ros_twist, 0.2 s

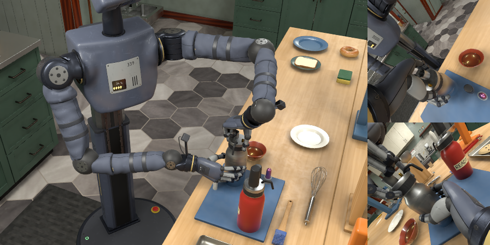R 475 253 102, -3 98 -17, 100 3 1, 71, tips 15 7 125, 21 93 127, 4 92 125, -12 91 121, -28 92 108. L 477 256 193, -1 -2 -100, 99 10 -1, 55, tips 15 -11 124, 23 -82 125, 6 -80 125, -10 -43 56, -22 -42 51. Base. Camera 1365 -476 1106, -70 41 -59, 50 87 1

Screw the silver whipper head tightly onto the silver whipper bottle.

right_twist: {linear: {x: 0.000, y: 0.000, z: 0.000}, angular: {x: 0.00, y: 0.00, z: 0.00}}
right_gripper: {position: 0.056}
right_thumb: {thumb_x: 0.000, thumb_y: 0.000, thumb_z: 0.000}
right_index: {index_x: 0.000, index_y: 0.000, index_z: 0.000}
right_middle: {middle_x: 0.000, middle_y: 0.000, middle_z: 0.000}
right_ring: {ring_x: 0.000, ring_y: 0.000, ring_z: 0.000}
right_little: {little_x: 0.000, little_y: 0.000, little_z: 0.000}
left_twist: {linear: {x: -0.005, y: 0.000, z: -0.002}, angular: {x: 0.00, y: -0.02, z: -2.04}}
left_gripper: {position: 0.040}
left_thumb: {thumb_x: 0.000, thumb_y: 0.000, thumb_z: 0.000}
left_index: {index_x: 0.000, index_y: 0.000, index_z: 0.000}
left_middle: {middle_x: 0.000, middle_y: 0.000, middle_z: 0.000}
left_ring: {ring_x: 0.000, ring_y: 0.000, ring_z: 0.000}
left_little: {little_x: 0.000, little_y: 0.000, little_z: 0.000}
cmd_vel: {linear: {x: 0.000, y: 0.000}, angular: {z: 0.00}}
